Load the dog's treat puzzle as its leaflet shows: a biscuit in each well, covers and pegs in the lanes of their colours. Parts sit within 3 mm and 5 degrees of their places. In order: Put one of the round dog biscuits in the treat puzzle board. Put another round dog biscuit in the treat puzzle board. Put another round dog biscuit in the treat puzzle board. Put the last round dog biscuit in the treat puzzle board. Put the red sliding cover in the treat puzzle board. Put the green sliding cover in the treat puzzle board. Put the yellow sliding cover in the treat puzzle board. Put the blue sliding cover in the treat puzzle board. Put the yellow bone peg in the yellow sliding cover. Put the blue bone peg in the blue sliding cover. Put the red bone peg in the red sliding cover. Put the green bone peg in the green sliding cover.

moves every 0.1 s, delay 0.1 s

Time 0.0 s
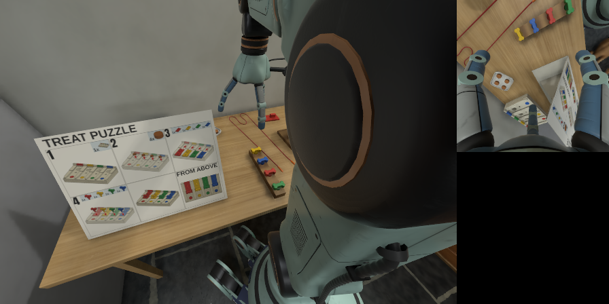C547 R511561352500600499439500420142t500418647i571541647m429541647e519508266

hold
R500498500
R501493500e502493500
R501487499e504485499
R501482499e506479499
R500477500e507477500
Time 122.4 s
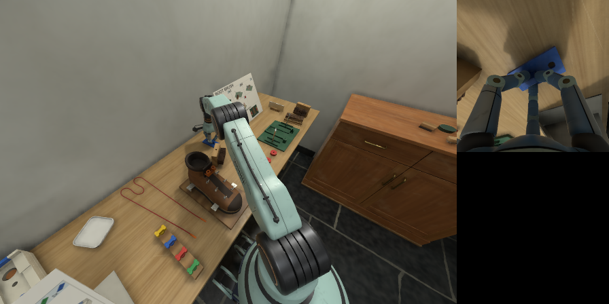C547 R469661428500600500505500600011t500486646i511506645m488508646e497569350

R494481499499495500500
R484480496500484500500
R474484492500473500500
R470488486500466499500t500510495i490495494m512491492
R472491482501464499500t500511494i488494493m513489491
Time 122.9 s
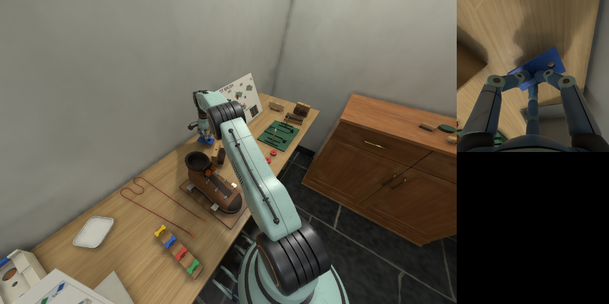C547 R461652425500600500476500597011t500486646i511506645m488508646e494567348

R474493477500464500500t500513494i486493492m515488490
R476494475500464500500t500513493i486492491m516488489
R477495474500464500500
R477495474500466500500
R480497477500477500500
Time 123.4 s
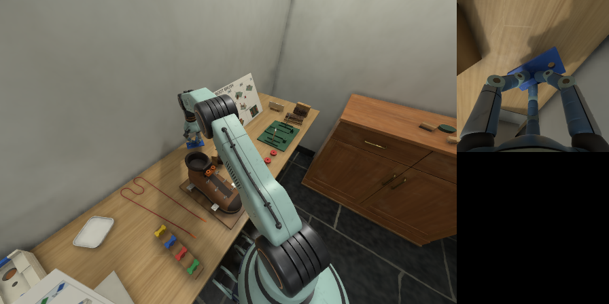C547 R447649412500600500420500560010t500486646i510506645m488507646e488559340

R485498483500489500500
R491499491499496500500t500511494i489494494m513489491
Rt500509496i492496496m510491493
hold
hold
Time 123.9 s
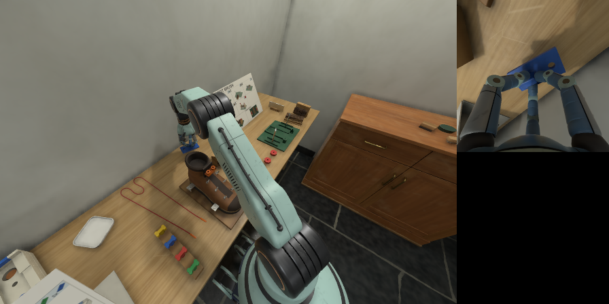C547 R441648406500600500411500545011t500486646i510506645m488507646e485556336

R501500500500500500500
B500501500
B500504500
B500507500
B499510500
B499513500
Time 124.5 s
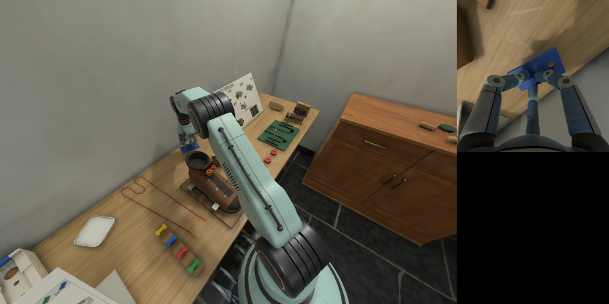C547 R442648406500600500411500545011t500485646i510506645m488507646e485556336

B499516500
B499519500
B499521500
B499523500
Rt500510495i493496496m510490493 B499525500
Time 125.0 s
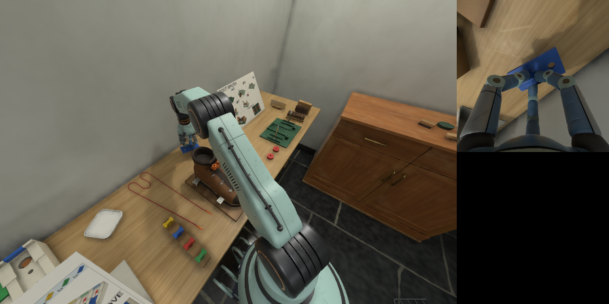C547 R442648406500600500411500546011t500485646i510506645m488507646e485556336

B498528500
B498530500
B498532500
B498533500
B498534500
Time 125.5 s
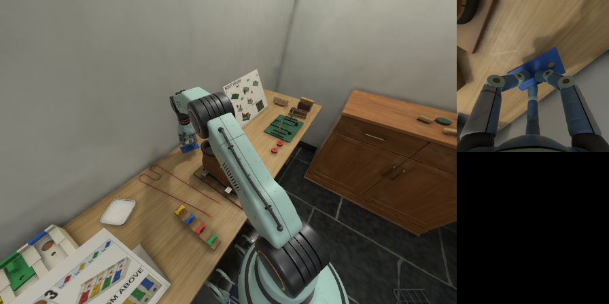C547 R442648406500600500411500546011t500485646i510506645m487507646e485556336

B498535500
B498537500
B498538500
B498539500
B498539500
